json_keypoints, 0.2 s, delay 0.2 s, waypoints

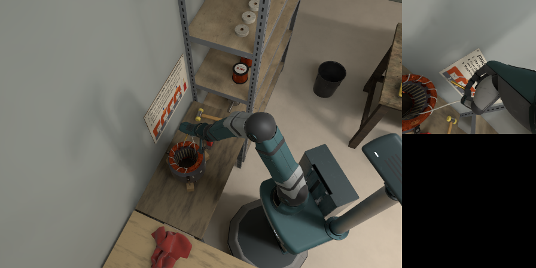R 334 -481 1174, -3 -31 -95, 67 -71 21, 0, tips 18 35 106, 20 51 108, 7 44 68. Base. Camera 443 246 2517, -11 -46 -88, -94 35 -6
{"arm": {"points": [338.1, -443.6, 1287.8, 327.3, -474.1, 1171.8, 340.8, -488.3, 1176.0], "thumb": [18.0, 35.1, 106.1], "index": [19.8, 50.6, 108.3], "middle": [6.7, 44.2, 67.5]}, "base": [0.0, 0.0, 0.000]}

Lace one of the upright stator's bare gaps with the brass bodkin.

{"arm": {"points": [352.2, -440.5, 1211.9, 328.5, -471.6, 1098.0, 344.1, -484.1, 1099.9], "thumb": [18.0, 39.1, 104.1], "index": [20.2, 47.5, 106.2], "middle": [6.7, 44.2, 65.5]}, "base": [0.4, 0.0, -0.001]}
